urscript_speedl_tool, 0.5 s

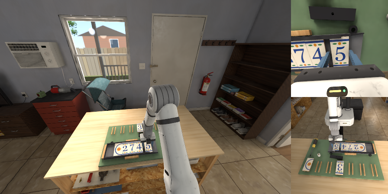R 17 719 497, 1 100 0, 99 -1 16, 61. Camera 749, 0 48 88, 100 0 0

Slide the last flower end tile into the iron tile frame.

speedl(in_tool([0.009, 0.010, -0.059, 0.00, 0.00, 0.00]), a=5)
rq_move(113)
